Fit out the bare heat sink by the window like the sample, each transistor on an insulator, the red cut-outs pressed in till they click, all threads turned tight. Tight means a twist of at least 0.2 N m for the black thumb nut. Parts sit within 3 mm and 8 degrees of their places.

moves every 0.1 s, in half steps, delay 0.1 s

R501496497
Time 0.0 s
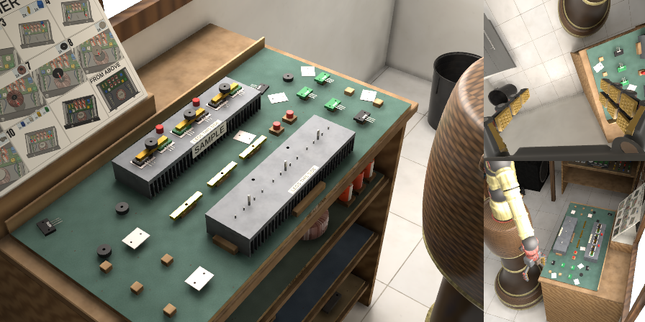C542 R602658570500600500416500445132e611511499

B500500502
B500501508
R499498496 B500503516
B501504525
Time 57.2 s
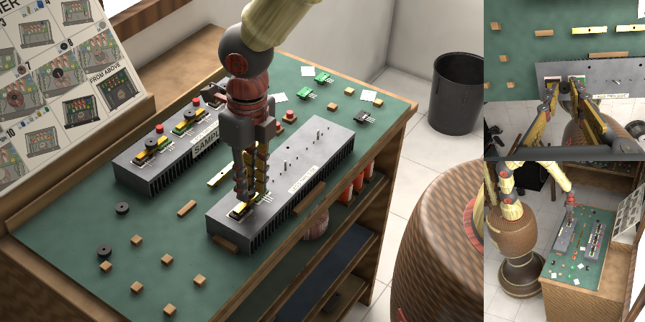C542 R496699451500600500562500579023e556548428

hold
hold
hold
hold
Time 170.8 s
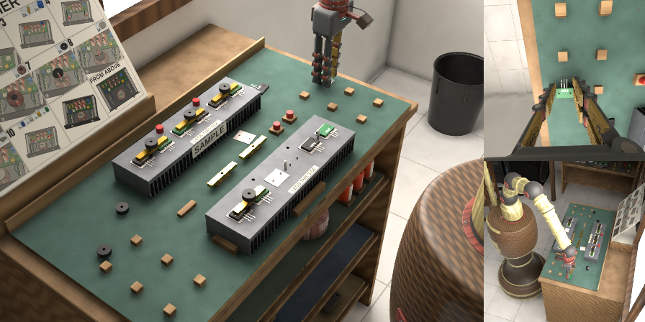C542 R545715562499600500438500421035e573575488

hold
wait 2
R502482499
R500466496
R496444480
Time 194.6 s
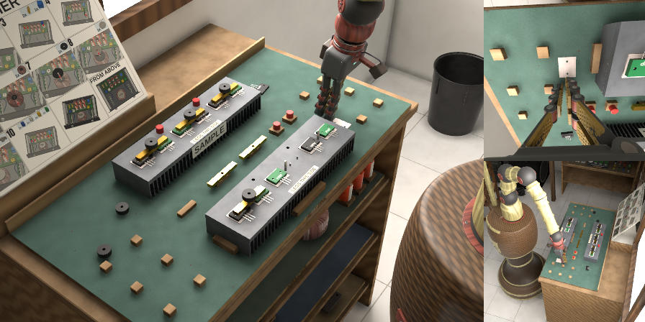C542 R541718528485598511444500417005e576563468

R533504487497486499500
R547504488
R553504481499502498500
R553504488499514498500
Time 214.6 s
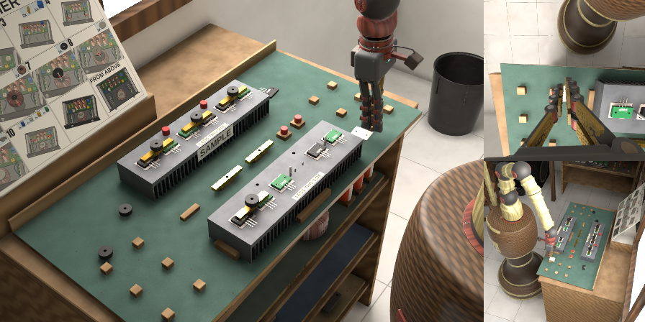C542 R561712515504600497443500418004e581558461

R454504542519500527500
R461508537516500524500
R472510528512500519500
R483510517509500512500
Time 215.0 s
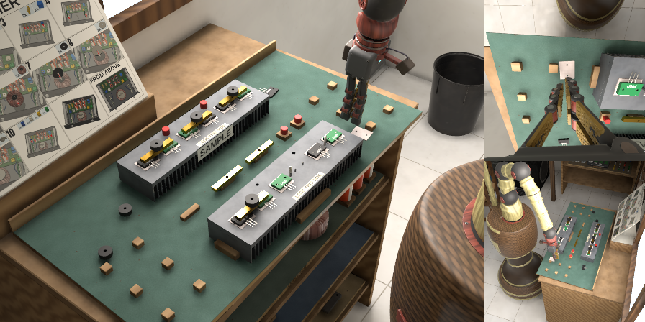C542 R552715523487599508443499418004e582559462

R492506507505500507500
hold
hold
hold
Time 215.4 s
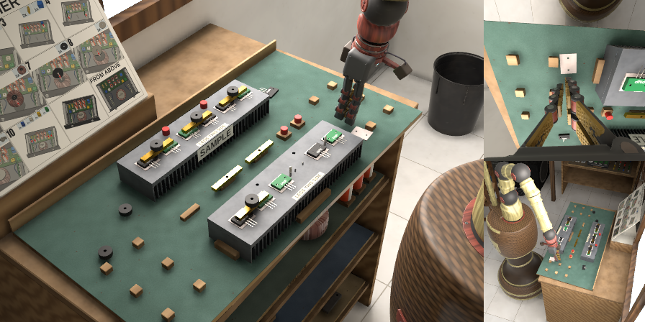C542 R551715524486599509443499418004e582560462

R504490499500508500500
R503484497499518498500
R501484497499538496500
R500490496496558495500
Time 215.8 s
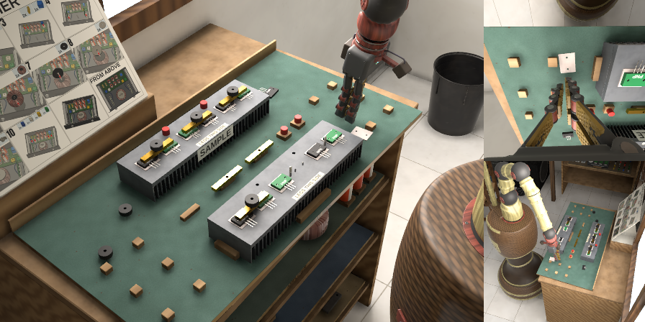C542 R551713523489599511429500430004e582558461

R500494496494574496500
R500494496492582497500
R500496494492586497500
R500494496490588497500
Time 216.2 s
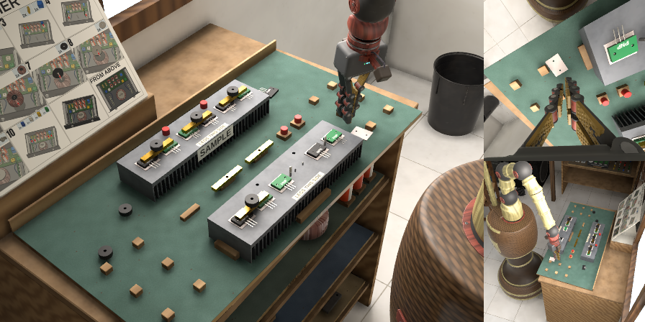C542 R551713523497599510404500472004e578557462

R502496493489590500500
R500496496489590500500
R500498494490590502500
R498496494491590504500
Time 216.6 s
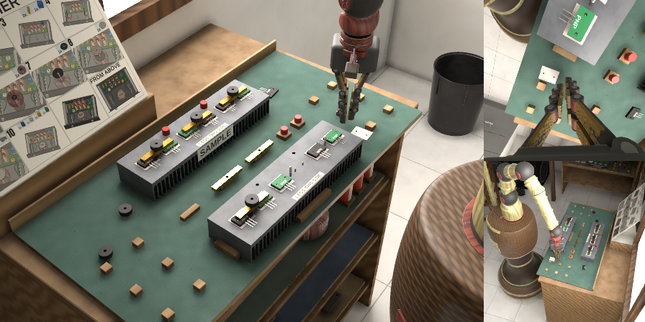C542 R550713522501600502409500541004e577559464

R500498494491590506500
R500498496494588507500
R500498494494588507500
R498498494495588509500
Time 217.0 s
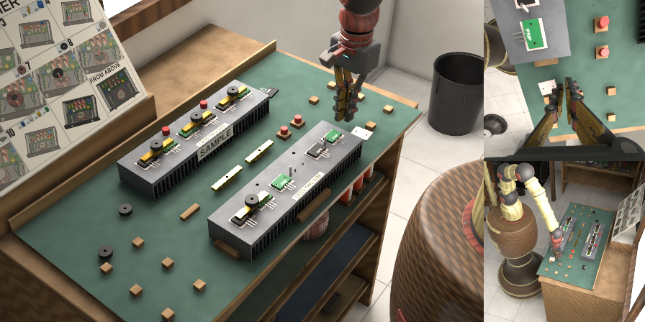C542 R550713521497600498443500582004e578559465

R498498494495590510500
R498500494497590510500
R499500496499588509500
R499502496502586510500e508500488
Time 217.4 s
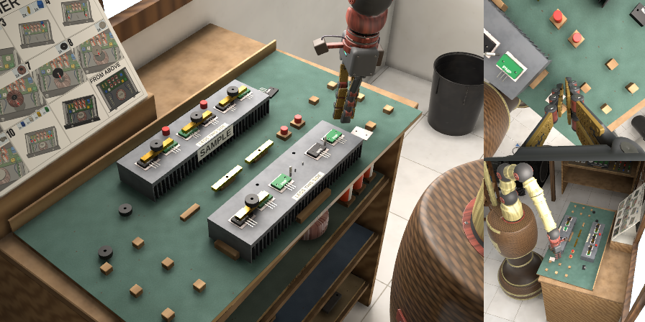C542 R549713520490600500502500600004e579558465

R499502496502580510500
R500502496503572507500
R500500500502554506500
R499504498501536504500
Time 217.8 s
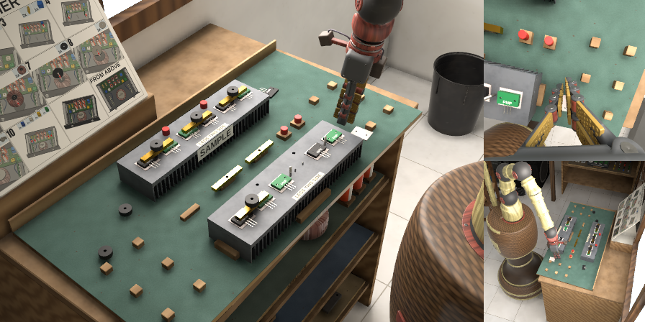C542 R549714520486599508550500586004e580558462

R501504497501518502500
hold
hold
R502496499
hold
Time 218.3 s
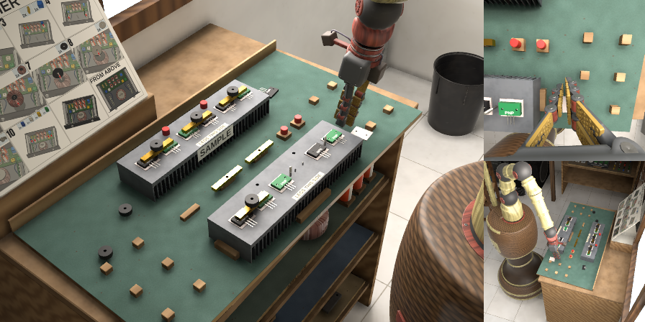C542 R548715520486599509557501582004e580558463

R502500499
R502504499
R502508499
R502508499
R502510499
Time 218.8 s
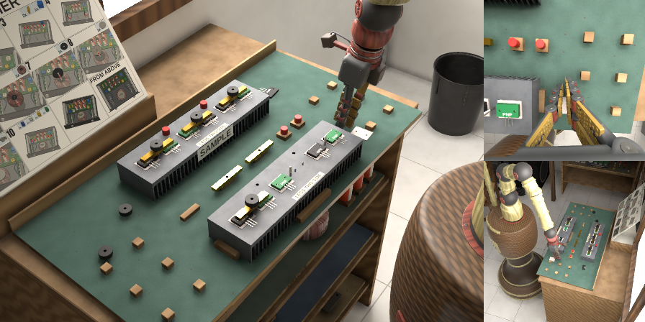C542 R548717520486599509557501582004e579559464

R502510499
R505508496
R510502492
R518502486
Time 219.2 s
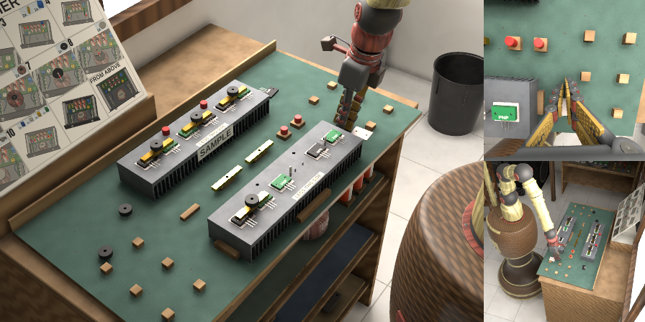C542 R549718520486599509557500582004e579560464

R530502478
R538502472
R543502468
R543502468
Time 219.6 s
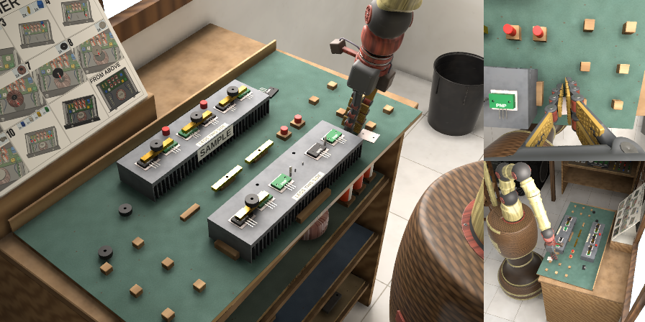C542 R555718516486599510557500582004e583558462

R538502470
R532502477
R523502482
R516502487
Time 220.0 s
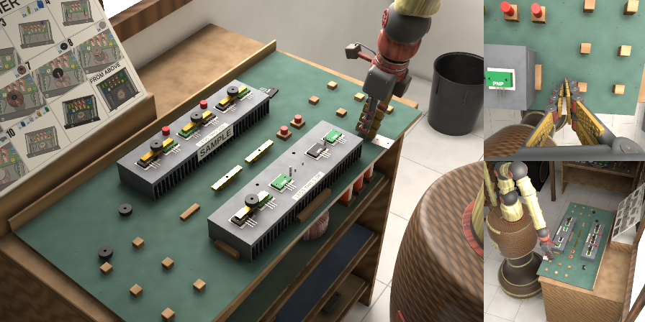C542 R560718512486598510557500582004e586557459

hold
hold
hold
R501494497
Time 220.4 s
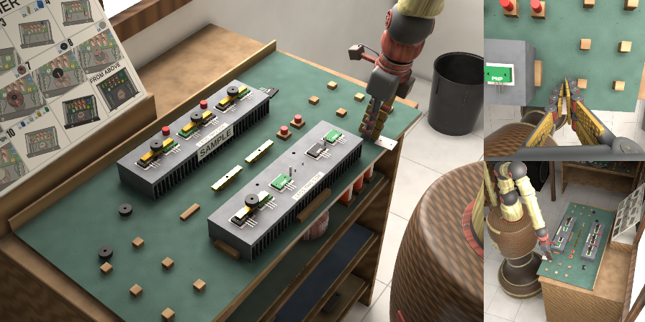C542 R561718511486599509557500582004e586557459

R499486498
R501476502
R506472498500500500536
R523472489502500499500
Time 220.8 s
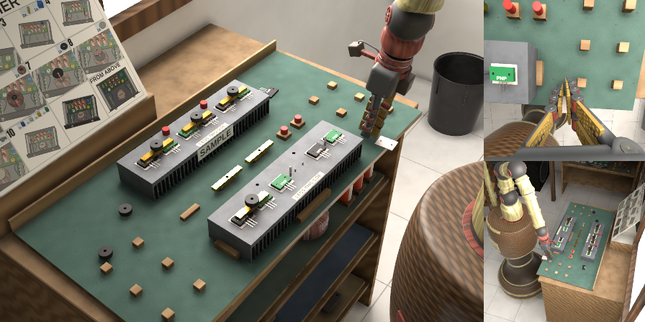C542 R561715511486599509557500582004e587555457

R542478477
R557492469
R555506470501502497500
R539514480
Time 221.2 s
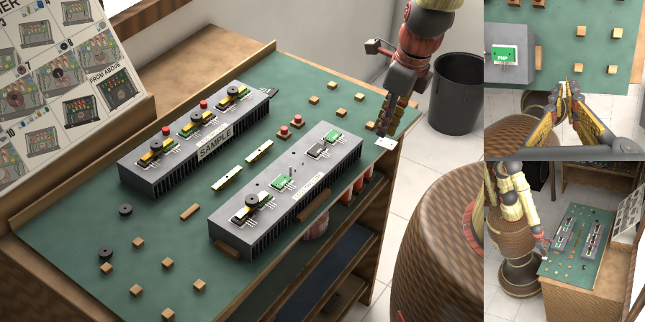C542 R571713506487599510557499582013e592553452

R522516489
R509510496
hold
hold
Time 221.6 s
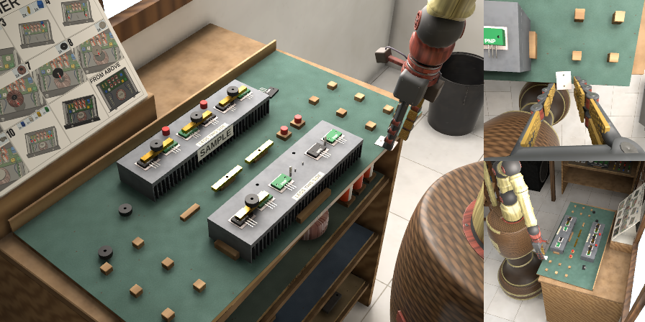C542 R573716505488599510557499582040e592554452

hold
R499502498500498500500
R498508501
R498508501
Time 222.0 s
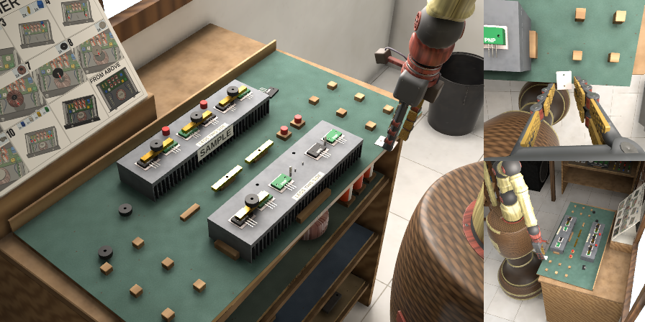C542 R573717505488599510557499582040e592555453

R500506500
R500504500
R502506499502500499488
hold
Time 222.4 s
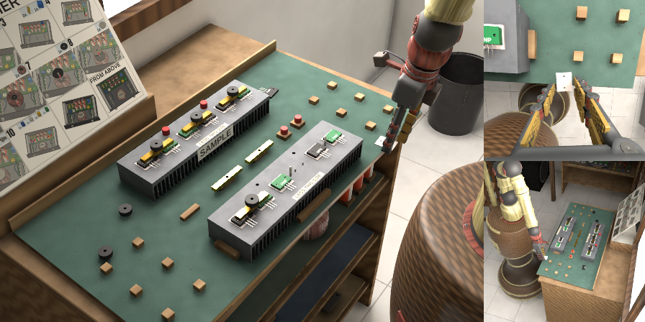C542 R573718505488599510557498582040e592556454

R503500497
hold
hold
hold
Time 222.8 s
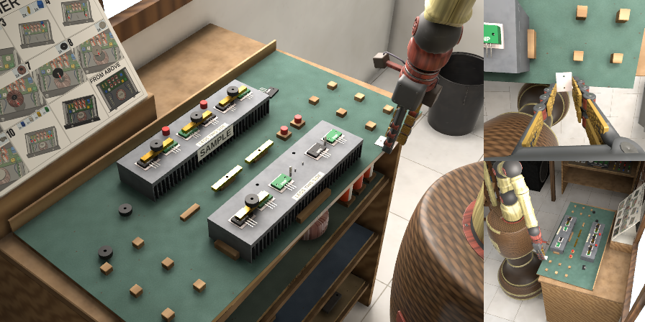C542 R573719505488599511557498582032e592556454

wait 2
R503486497
R502470495500498500500
R496446491500492500500
R486428486500484500500
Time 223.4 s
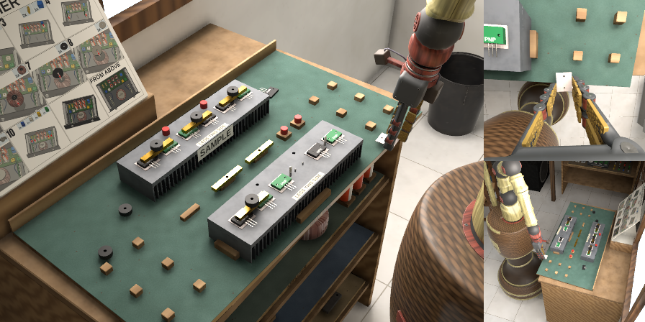C542 R573712504488599511554498584032e593552450

R467420476500468500500
R446424467498452501500
R430438459498438501500
R419450457498430501500
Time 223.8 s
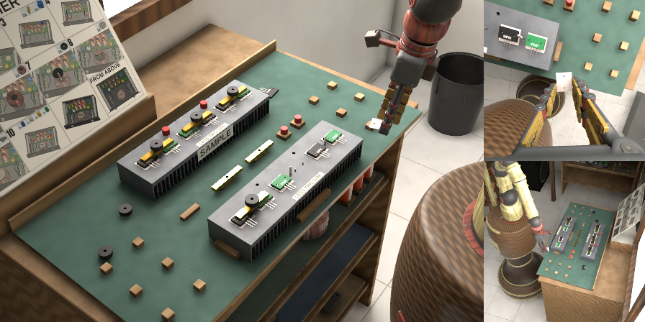C542 R561698497486599506522497598032e593545438

R413464455499426503500
R408472452497422503500
R408482452497422503500
R406490453499422503500
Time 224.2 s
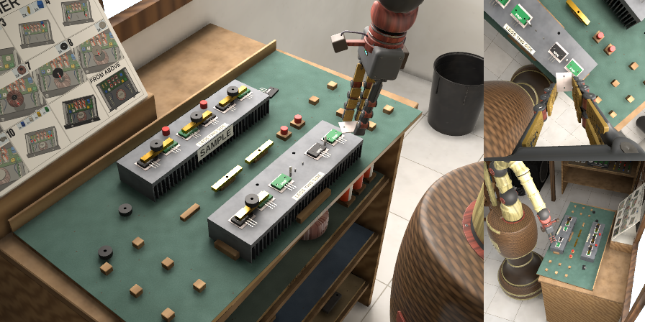C542 R545693489485599498476498597032e589544434

R408502452499422503500
R410512452499424503500
R424528459497436503500
R443538469497454503500
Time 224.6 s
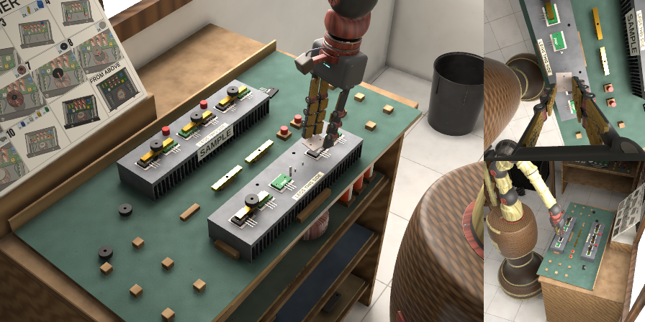C542 R527696480488599491432498573032e579547437

R470540479499474503500
R489530489
R500516496
hold
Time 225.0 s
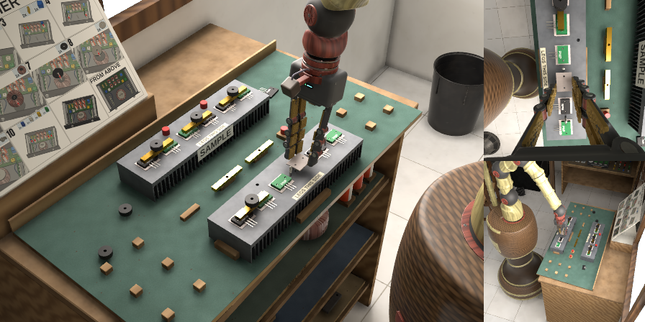C542 R523703478488599489424498565032e574550440

hold
hold
R500500500
R502502499500498500500
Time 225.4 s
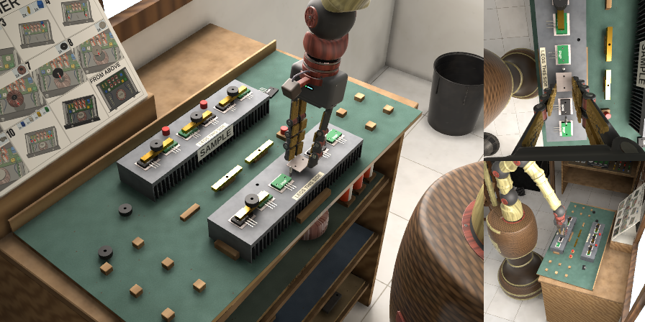C542 R523703478488599489424498565032e574550441

R502504499
R502504499
R501504497
R501502497502500499500
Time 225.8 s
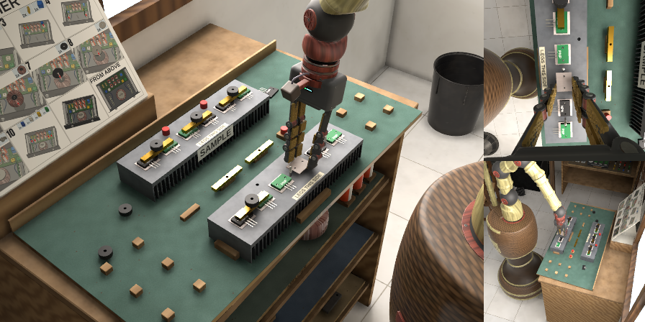C542 R523705478488599489423498564032e573551442

R501502497507500495500
R501500497509500490500
R501500497509500490500
hold
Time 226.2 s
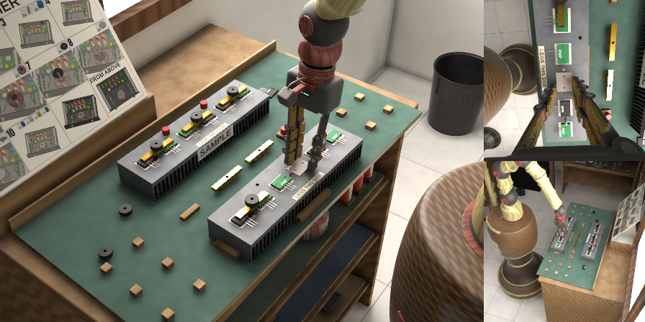C542 R523705478494600494423499564032e571551440

hold
hold
hold
hold
hold
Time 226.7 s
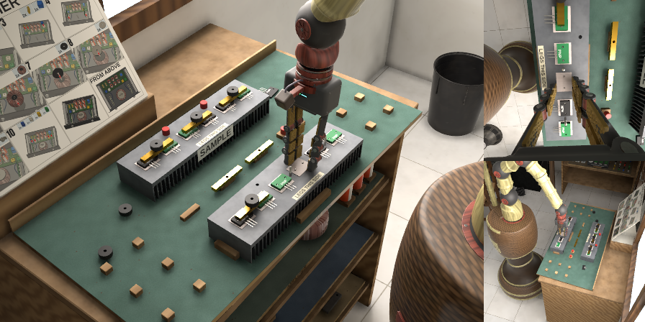C542 R523705478494600494423499564032e571551440

hold
R504496499500500500510
R504496499500500500505
hold
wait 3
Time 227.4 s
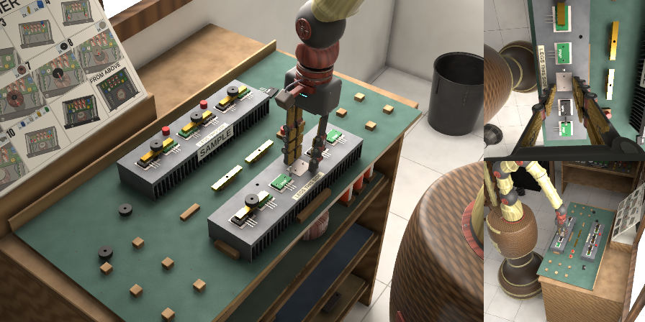C542 R523705478494600494423499564041e571551440

hold
hold
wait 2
R503484501
R502468506500504500507
